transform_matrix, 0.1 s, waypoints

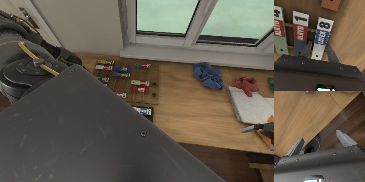R 517 -357 895, 0 0 -100, 0 -100 0, 110. L 204 540 758, 0 0 -100, -84 -54 0, 50. Head 40 60. Camera 102 43 1460, 38 32 -87, 64 -77 0
right matrix: 1.000 -0.001 -0.002 0.517 -0.001 -1.000 0.000 -0.357 -0.002 0.000 -1.000 0.895; gripper: 0.110
left matrix: 0.542 -0.840 0.000 0.204 -0.840 -0.542 0.000 0.540 0.000 0.000 -1.000 0.758; gripper: 0.050
head: 0.697 1.049

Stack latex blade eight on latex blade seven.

right matrix: 1.000 -0.001 -0.001 0.517 -0.001 -1.000 0.000 -0.357 -0.001 0.000 -1.000 0.895
left matrix: 0.551 -0.835 -0.003 0.204 -0.835 -0.551 0.000 0.540 -0.002 0.003 -1.000 0.755
head: 0.695 1.048
